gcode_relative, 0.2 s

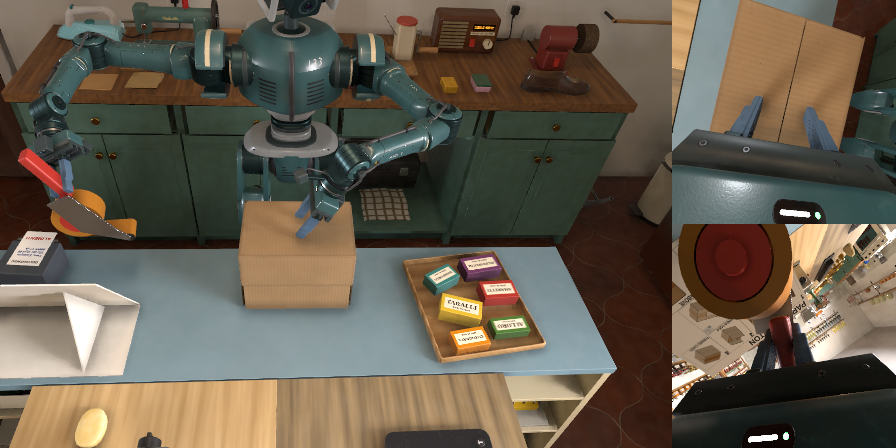R 492 -500 298, 87 27 -42, -8 90 42, 22. L 511 18 209, 2 -51 -86, -100 -1 -1, 58. Base. Camera 1386 -13 1056, -71 9 -69, 7 100 6

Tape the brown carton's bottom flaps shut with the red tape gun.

T1 G91 G1 X1.0 Y-10.9 Z6.6 A4.8 B-2.9 C-4.7 S0.7
T2 G91 G1 X0.0 Y0.0 Z0.0 A0.0 B0.0 C0.0 S57.4
